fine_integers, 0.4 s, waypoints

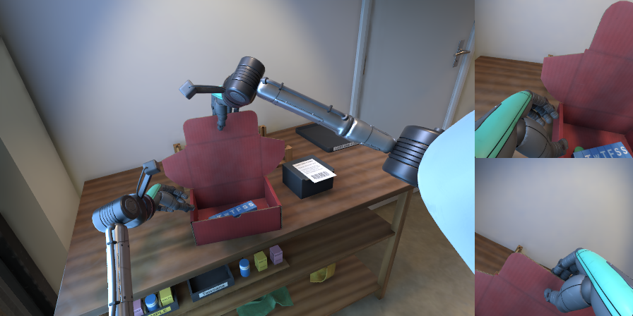R 725 51 270, 40 5 -91, 91 -13 40, 5, tips 16 36 125, 21 59 125, 4 54 126, -12 56 122, -28 57 110. L 681 183 90, 13 -73 -67, -99 -17 -1, 36, tips 18 -21 124, 21 -72 125, 4 -73 125, -12 -73 122, -27 -75 109. Base. Camera 108 218 507, 83 -28 -48, -36 -93 -10
72535,5055,26971,21415,18986,5038,539,1550,3615,12456,2068,5908,12520,383,5400,12565,-1242,5590,12194,-2777,5688,10971,68095,18347,9007,18881,-15931,8515,3638,1765,-2112,12427,2098,-7241,12545,420,-7259,12515,-1239,-7323,12168,-2744,-7492,10902,0,0,0

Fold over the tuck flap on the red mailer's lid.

72578,5089,26944,21412,18993,5038,2,1539,3737,12405,2068,5165,12528,387,5202,12558,-1242,5084,12193,-2764,5336,10918,68131,18329,8786,18898,-15938,8483,3571,1313,-2121,12430,2095,-7246,12542,417,-7234,12518,-1242,-7364,12170,-2733,-7530,10901,-6,13,-2
